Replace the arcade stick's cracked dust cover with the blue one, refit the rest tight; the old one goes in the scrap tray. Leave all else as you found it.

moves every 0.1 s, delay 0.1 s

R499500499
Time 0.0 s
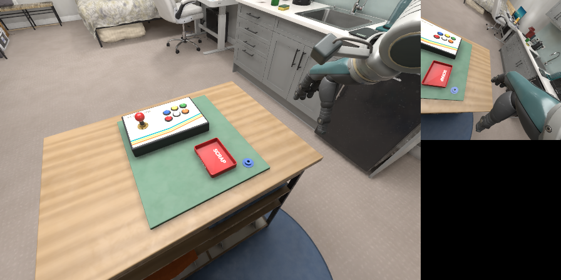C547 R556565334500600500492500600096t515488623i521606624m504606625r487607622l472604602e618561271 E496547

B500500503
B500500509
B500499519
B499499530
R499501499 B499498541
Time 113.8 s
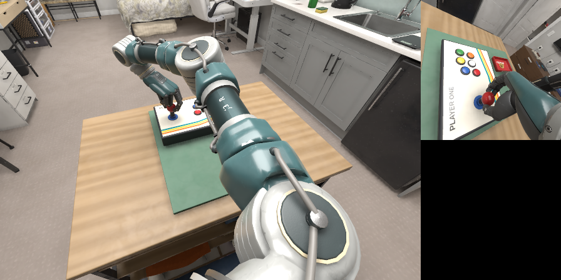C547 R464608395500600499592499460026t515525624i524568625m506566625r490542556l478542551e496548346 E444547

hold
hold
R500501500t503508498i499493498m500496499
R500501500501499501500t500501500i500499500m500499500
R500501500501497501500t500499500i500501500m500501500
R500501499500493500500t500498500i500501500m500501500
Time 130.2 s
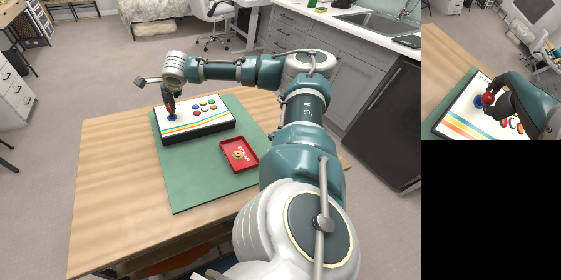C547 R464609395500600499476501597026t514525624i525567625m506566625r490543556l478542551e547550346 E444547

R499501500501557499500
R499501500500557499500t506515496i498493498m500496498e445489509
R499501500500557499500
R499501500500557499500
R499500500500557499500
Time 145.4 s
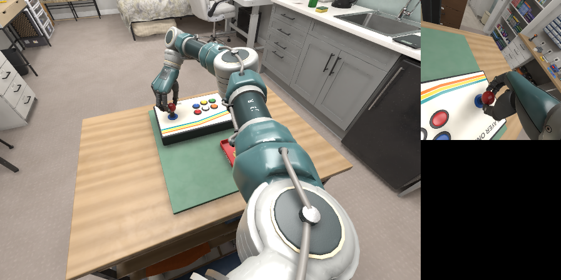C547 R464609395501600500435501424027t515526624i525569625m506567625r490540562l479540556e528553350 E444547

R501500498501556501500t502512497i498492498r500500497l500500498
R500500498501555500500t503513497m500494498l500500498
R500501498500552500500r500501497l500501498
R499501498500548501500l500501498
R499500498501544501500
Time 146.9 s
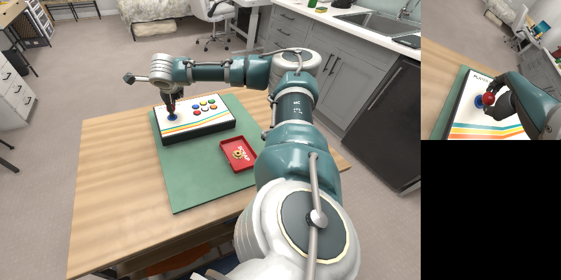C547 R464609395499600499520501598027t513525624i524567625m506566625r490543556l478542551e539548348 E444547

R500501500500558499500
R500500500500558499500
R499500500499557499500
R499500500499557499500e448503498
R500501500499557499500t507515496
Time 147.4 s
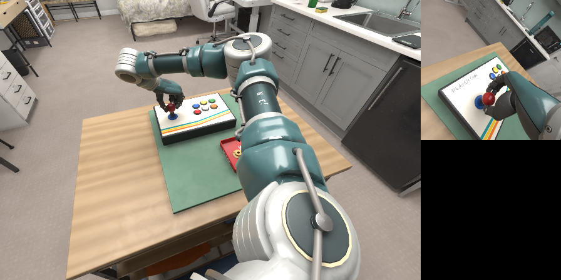C547 R464609395499600500588501548027t512525624i523567625m506567625r490543556l478542551e515548350 E444547

R500501499499557499500e452505493
R501502499499557499500e452502489
R500501499500548500500e457497489
R500500499500527500500
R501500499500509501500
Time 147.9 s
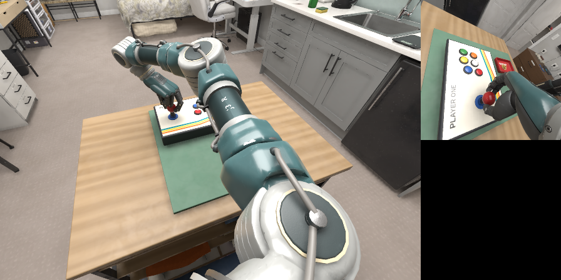C547 R464609395500600500592500462027t514527624i524569625m506568625r490543556l478542551e496549346 E444547

R501500499
Rt506513497i499492498
R501500498500500500500
hold
hold
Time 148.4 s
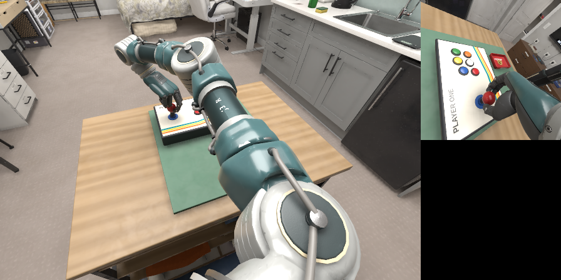C547 R464609395500600500591500460027t515526624i524568625m506568625r490543556l478542551e497548346 E444547

hold
R501500499t505512497i499493498
R501500500t502505499i499497499m500498499
R501500500499498500500t500499500i500501500m500501500
R501500500499493500500i500501500
R501500499500476500500t500498500i500502500m500501500
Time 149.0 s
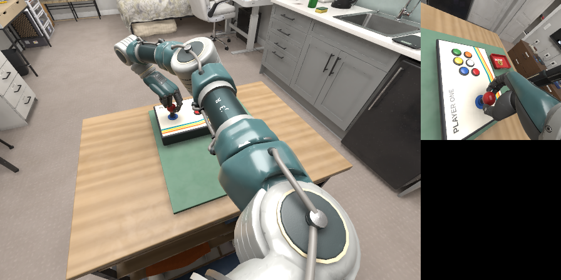C547 R464609395500600500593500463030t515525624i524569625m505570625r490543556l478542551e496548346 E444547

R501500498500458501500t500498500i500503500m500501500
R501499497500447501500t500496500i500504500m500503500e537478506
R501499496500444500500t500495500i500504500m501505500r500499502l501498502
R500500496500444499500t500496500m501504500r500498506l500499503
R500501497500444500500t500498500r500499504l501498506
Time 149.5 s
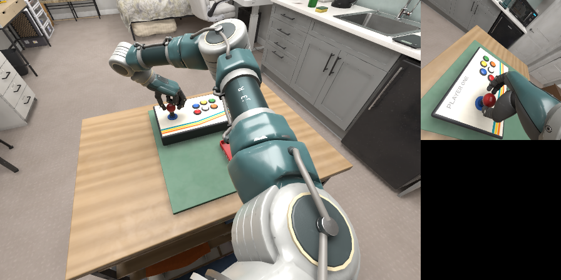C547 R464609395500600500589500545040t515519624i524574625m506574625r490542558l478540553e515540348 E444547

R499501498500445500500r500499503
R500501498500445500500r500500502l500500503e553513500
R500500498500445500500l500500502
R501500499500444500500r500500502l500500502
R500499499500444501500r500500502
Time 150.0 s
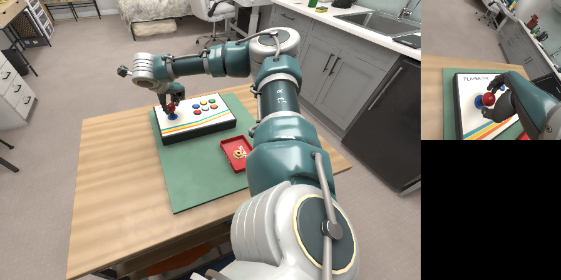C547 R464609395501600499515501599041t515518624i524575625m506575625r490541563l478539558e540545348 E444547

R500500499500445501500
R501501499500448501500r500500502
R501501499501451501500
R501501499500455501500r500499501
R500500499500458501500r500499501
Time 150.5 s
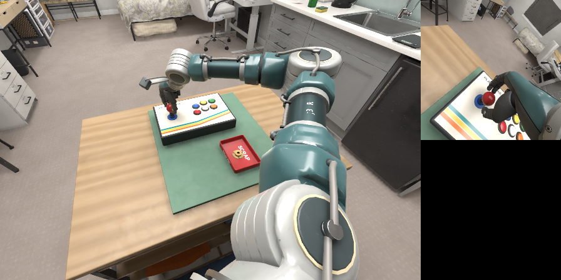C547 R464609394501600500433501574041t515518624i524575625m506575625r490541565l478539559e556552343 E444547

R500500500500460501500
R500500499500460501500
R500500499500460500500
R500499498501459500500
R500499498501454500500
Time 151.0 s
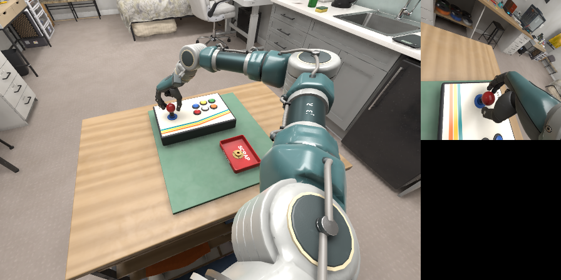C547 R464609395501600500401501515041t515518624i524575625m506575625r490540566l479539559e553552344 E444547

R500500498500449500500
R500500498500446501500
R499500498500445501500
R500500498500445500500
R500500498500446500500
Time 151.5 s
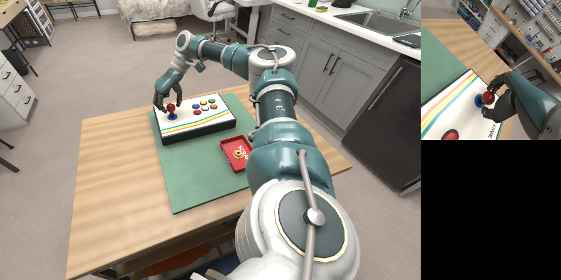C547 R464609395500600500434500425041t515518624i524575625m506575625r490540566l479539559e528553350 E444547

R500500497500462500500
hold
R503499498501496499500
hold
R501500498
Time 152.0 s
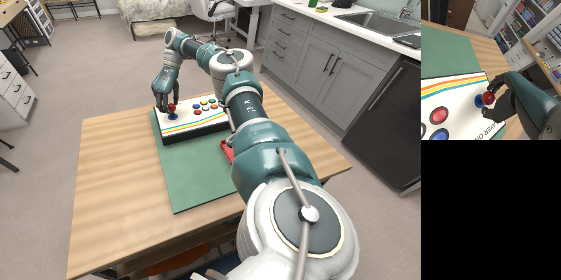C547 R464609395499600500454500411041t515518624i524575625m506575625r490540566l479539559e514555349 E444547

Rt500504500i500496500m500495500
Rt500505500
Ri500496500m500495500
R501500497t500504500i500501500m500495500
Rt500504500i500501500m500495500
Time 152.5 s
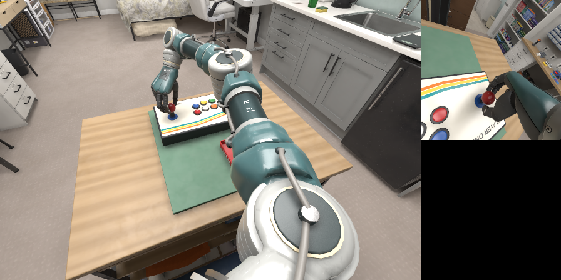C547 R464609395500600500454500411032t515523624i524572625m506569626r490540566l479539559e514555349 E444547

Rm500499500
Rt500504500
Rt501508498i500496499m500494497r500500499
Rt502520494i499490498m500487495r500500497l500500498
Rt503527490i498486496m499483493l501500497
R501500497500508500500t502521493i499490498m499486495r500500497
R501500498500528500500i499490498r500500497l501501498
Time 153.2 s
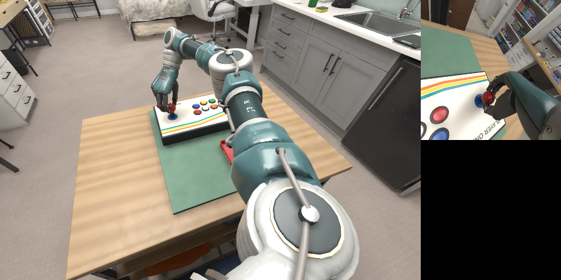C547 R464609395500600500451500413026t515527624i523570625m506567625r491540563l479539557e515555350 E444547

R501500498500546500500t502525492i499489498m500485495l500500498
R501500498500555500500t502528490i498487497m500484494r500500497l500500498
R501500498500556500500t503531488i498485496m500482493r500500497l500500498
R500500498500555500500l500501498
R500501498500552500500i498486496r499501498l500501498
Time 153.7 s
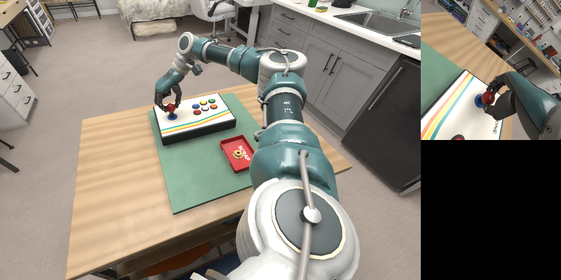C547 R464609395501600500402501481026t515527624i524569625m507567625r491540559l479540553e546554346 E444547

R500501498501548501500l500501498
R500501498501544501500
R499501498500543500500r500501499
R499501499500542500500
R499501499500542500500
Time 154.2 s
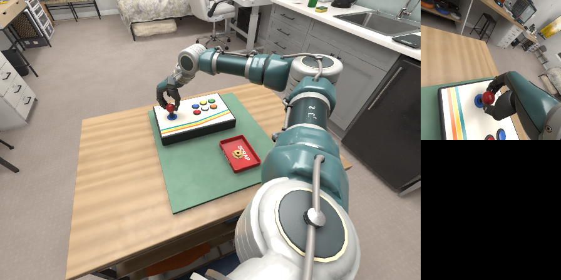C547 R464609395501600500416500554025t514527624i524569625m507567625r490541557l478541552e556554343 E444547

R499501499500544500500t505532487r500501499l500501499
R499501499500547500500
R499501500500551500500
R499501500500554499500
R499501500500556499500
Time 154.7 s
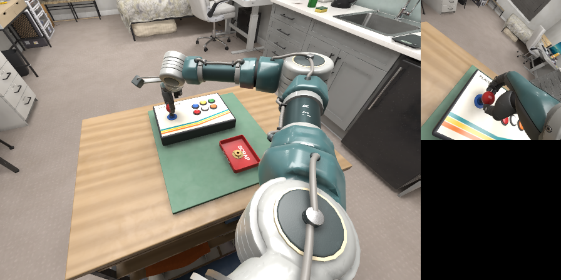C547 R464609395500600499481500598026t514527624i524568625m507566625r490542556l478542551e548554346 E444547

R499501500500557499500
R500501501500558499500
R500500500500558499500t509533487i499489497r500501499
R500500500499558499500
R500500500499558500500
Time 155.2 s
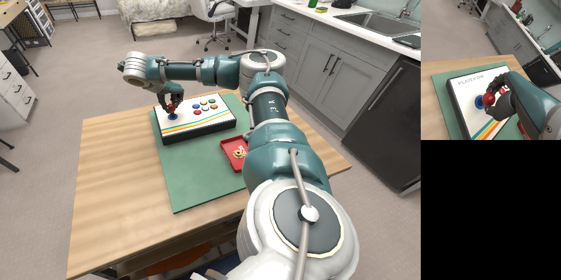C547 R464609395500600500570500571025t509526624i524566624m507567625r490543556l478542551e525555350 E444547

R500500500499558500500t513533487m498483493
R501500499500558499500
R501501498499558499500t517533487i498491497m498482492
R501501498499558499500
R501500499499548500500t519533487m498481492e454483487
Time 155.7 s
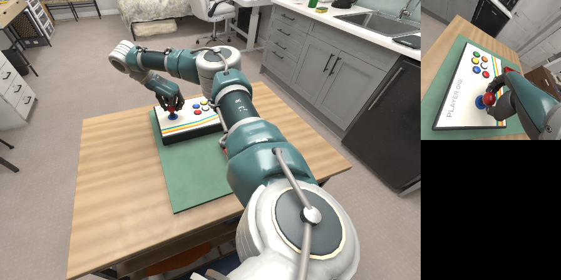C547 R464610395500600500598500483023t506529623i525567624m506566625r490543555l478542551e502551348 E444547

R501499501500528501500t520532487i497488496m499483493
Rt521529488i497486496
Ri496484495m501490496
Rt513528487i497483494m501503502
Rt511526489i498484496m500501501
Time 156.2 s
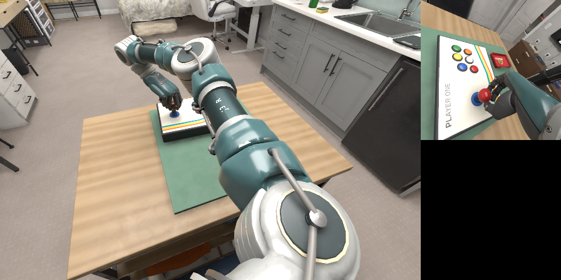C547 R464610395499600500592501460013t515532623i523569624m506552620r490543555l478542551e497549346 E444547

R501499497500500500500 B500500500
Rm500497498
R502500498t510529488i498481495m500496499
Rt509529488i497478494m500494499
Rt508527489i497480494m500496499
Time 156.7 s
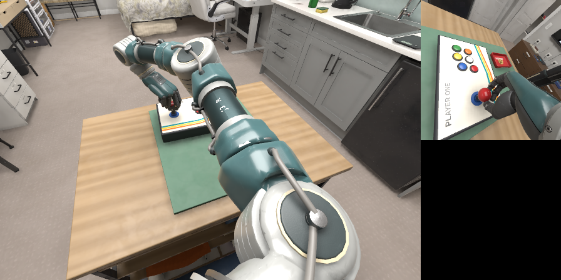C547 R463610395499600501592501461011t517534623i524570626m506549619r490543555l478542551e496549346 E444547

R505499499t504512496i499491498m500500499
R507499499499501499500t500499500i501500500m500504501
Rt501499500i501501500m500505501
Rt502500499i500503500m500505501
R503500498500498500500t503501499i500504500m500504501
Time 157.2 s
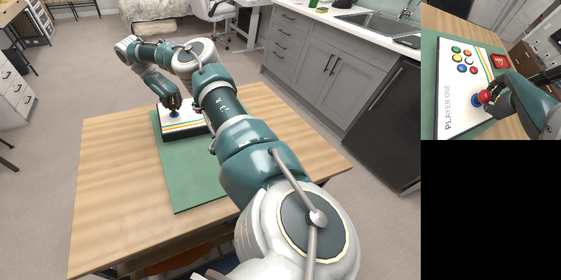C547 R464609395500600500592500460018t514528624i524571626m506552619r490543555l478542551e497549346 E444547

R503500498500496500500t503500499i500505500m500505501
R502500498499481500500t503492500i500508500m501519504r500498504l500498503
R502500498499462500500t503491500i500506499m501519504r500499503l500499503
R501499498499448500500t503491501i500502500m501515504r500498507l501498506e534477504
R500499497500444500500t500496501i500498500m500506502r500499504l500499504
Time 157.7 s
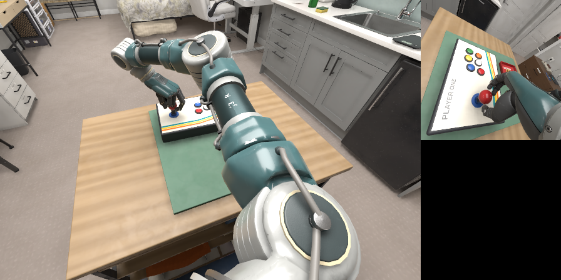C547 R465609395500600500600500504041t516519624i524579625m506572624r490541559l478541554e506544347 E444547

R499499497500443500500t499500500i500496500l500500503
R500501497500443500500t499502500r500500502l500500502
R500501498500444500500i500498500m500501500
R499501498500444501500i500497500r500500502e555513500
R499500498500444501500i500496500r500500502l501500501
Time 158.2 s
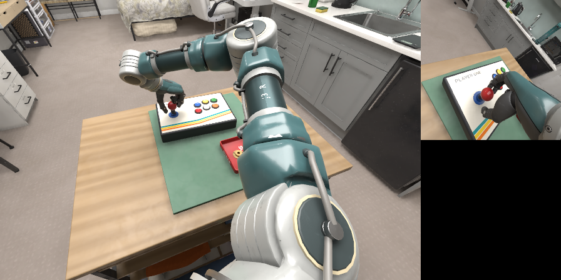C547 R464609395500600499552500585043t516519624i524579626m506575625r490540564l478540558e529542349 E444547

R499500498500443501500i500494499r500500502
R498499497501443500500i500493499
R498499497500443501500i499492499l500499501
R498500496500446501500i499492500m501497500
R499500496500450501500m501495500
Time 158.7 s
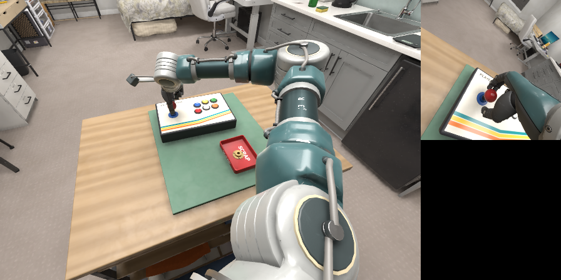C547 R464609394501600500452500588042t516519624i524573625m506579626r490540566l479539559e552550344 E444547

R500500497500458501500m501494499
R501500499500475501500i500501500m500493499
Ri500504500m500494499
Rm500495499
Rm500495499
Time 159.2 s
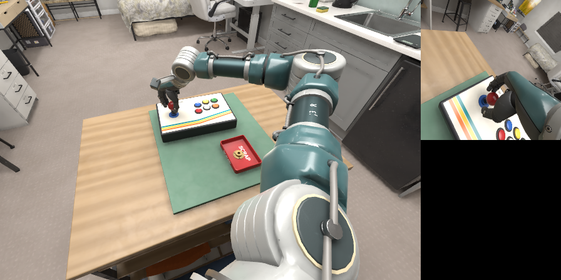C547 R464609395500600501428500569040t516519624i523574625m507575626r490540566l479539560e557552342 E444547

Ri500499500m500496499
Rt499505500i500495500m500498499
Rm500499499
Ri500495500
Rt500504500i500495500m499499500
Rt500504500i500495500m499499500
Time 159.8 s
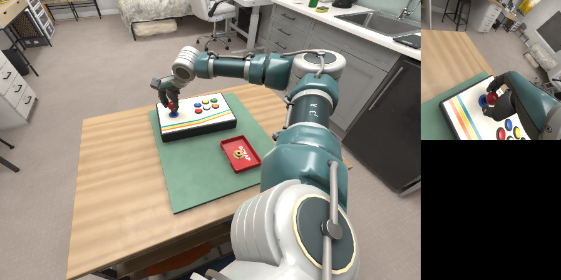C547 R464609395500600500428500570033t515524624i523568626m507577625r490540566l479539560e557552342 E444547

Ri500499500
Rt500504500i500501500
hold
Rt500503500
Rt500503500
Rt500503500
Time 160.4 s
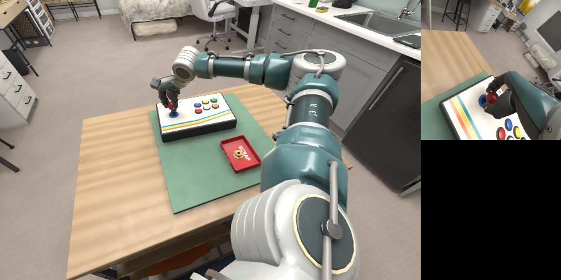C547 R464609395500600500428500570027t515530624i524568626m506577626r490540566l479539560e557552343 E444547

Rt500503500
Rt500503500
Rt500503500
Rt500503500
Rt500506498i500495499m500495499
Rt502518493i499488497m500489497r500500497l500501498
Rt503529486i498483494m500483494l501500497
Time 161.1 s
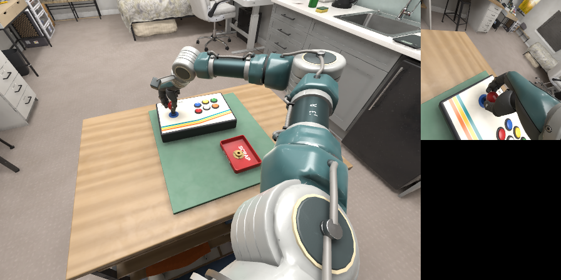C547 R464609395500600500428500570021t516535624i524565625m506576625r490540565l479539559e557552343 E444547

R501500498500513500500t503529486m499482494l501501497
R501499499500530500500t503529486i498488496m499481494r500500497l501501498
R501498499500544499500l500500498
R502498500500553499500t504526487i498492497m499479493r500500497l500500498
R505498501500554499500t500518492i499494498m498477493r500500497l500500498
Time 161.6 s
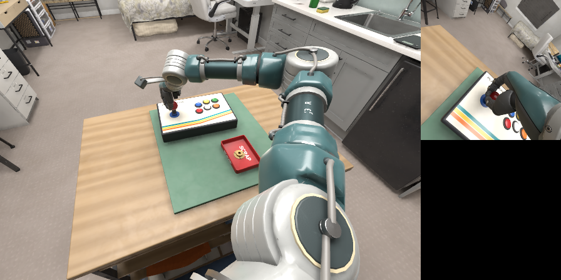C547 R463609394500600499470501595004t518548619i523557623m508578626r491540561l479540555e551550345 E444547

R508499501501543499500t501516492m497480494l500501498e470488508
R509498499501530499500t501515492i498491497m497482494r500501497l500501498
R506497498501523500500t502515492i498488496m499489496l500501498
R501499497500521500500t502514493r499501498l500501498
R500501497499520499500r499501499
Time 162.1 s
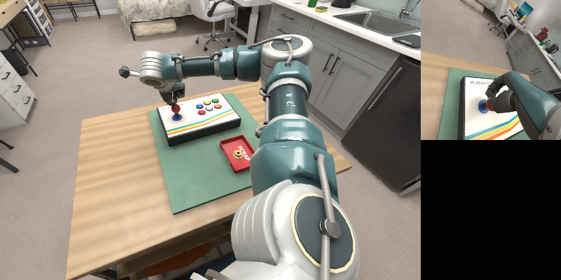C547 R464608395499600500523500597000t516554617i524558624m507562622r490541557l478541552e539547348 E444547

R500501496499524499500t502513493i498487495m499492497
R500502496499537499500r500502499
R500502495499550499500e451492503
R501502494499553499500i497489496e450494501
R501502492499535499500e469497499
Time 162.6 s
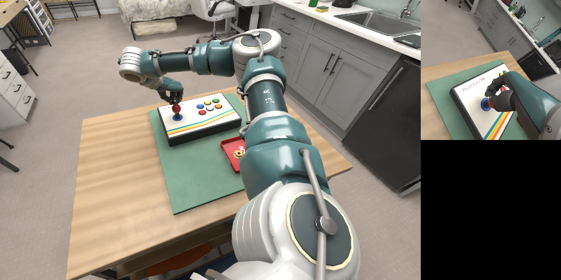C547 R464608396500600500577500563000t514558616i524554623m508567624r490543556l478542551e522544348 E444547

R501499497500484500500e514502500
hold
Rt505511494i498490496m499489496
Ri498490496
Rt504512493
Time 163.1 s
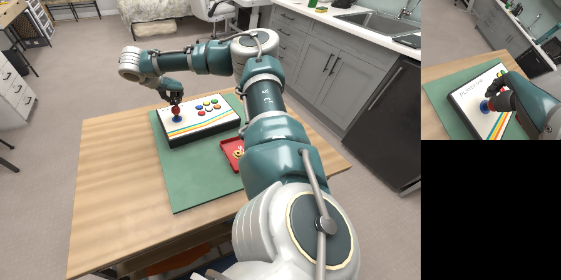C547 R464607396500600500568500574000t513557617i523553623m506562623r490543556l478542551e524545350 E444547

Rt503506497i499494499m499493498r500501498l500501498
Rt501484506i502505503m500502502r500498507l501498506
Rt501486506i502502503m500499502r500497511l501497509
Ri501499502m501498502
Ri500496501m500496501
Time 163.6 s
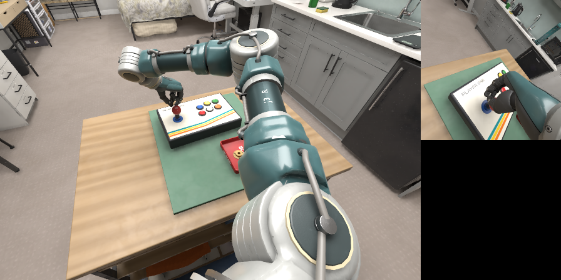C547 R464608396500600500568500574000t514544622i525555626m506562626r490540565l479539559e525545349 E444547

Rt500489502i499506500m500499500
R500498498t500484501i500512499m500506499
R500496498t500481501i500513499m500512499
R500492498t501482501i499518499m500515500
R501490498500498500500t501488500
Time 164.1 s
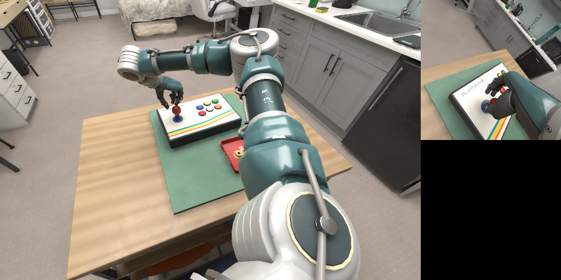C547 R464606396500600500568500574030t514524624i525567626m506571625r490540566l479539560e525545349 E444547

R502489498500489500500i499509500
R503490497500479500500
R504492496501471500500
R505493495501465500500
R506497494500461500500
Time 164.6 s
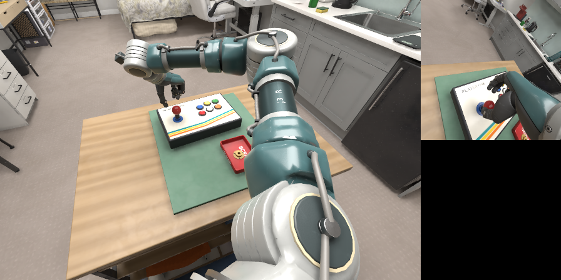C547 R465601395500600500536500593044t515517624i524576626m506576626r490540566l479539560e537545348 E444547

R507499493500458500500
R507501493500457500500
R506500493500458501500
R506500493500460501500
R505500493500463500500
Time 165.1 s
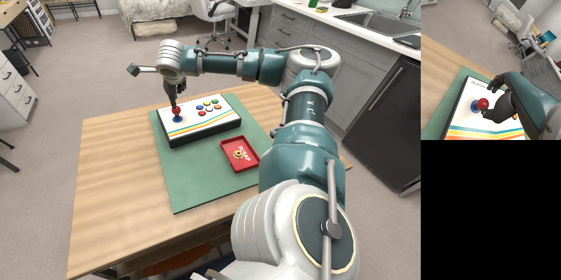C547 R468601392500600500460500592044t515517624i524576626m506576626r490540566l479539560e556552343 E444547

R504500495500467500500
R503501497500474500500
R502501498501485500500
hold
R500500498500499500500
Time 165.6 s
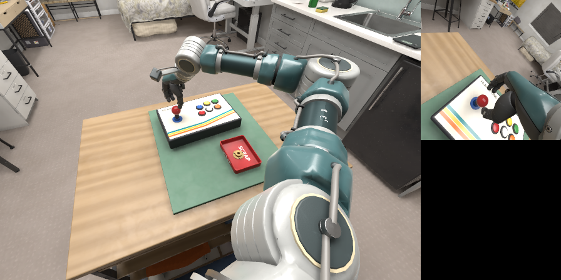C547 R469601391500600500435500576044t515517624i524576626m506576626r490540566l479539560e562554340 E444547

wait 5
R500500499
hold
hold
R500501499i500499500m500499500
R500507499
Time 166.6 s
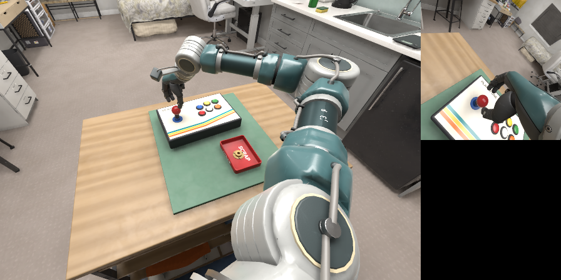C547 R469601392500600500434500576044t515517624i524576626m506576626r490540566l479539560e562554340 E444547

R500514498
R500518498
R500517498
R500513499
R500510499
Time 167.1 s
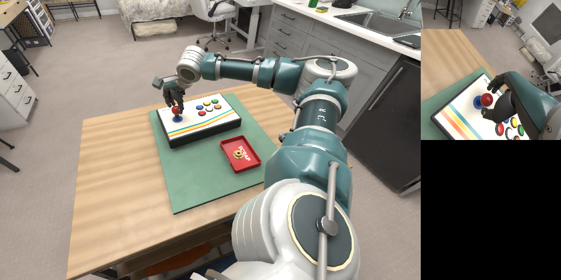C547 R469608391500600500434500576043t515517624i524575626m506575626r490540566l479539560e562554340 E444547

R500506499
hold
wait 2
R501500498t500505501i500494500m500495500
hold
R501500499t500505500i500494500m500495500
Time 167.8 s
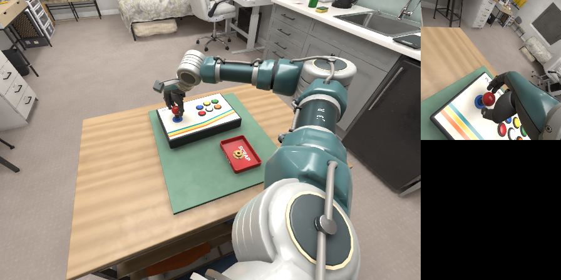C547 R469610391500600500434500576038t515519625i524572626m506573626r490540566l479539560e562554340 E444547

R501500499500501500500t500506500i500494500m500495500
R501500499500505500500t500506500i500494500m500495500
R500500498500510500500t500500499i500499500m500494500
R500500498500516500500t500503499i500497499m500499499
R500500498500521500500t501516496i499491497m500494497r500500498l500500499
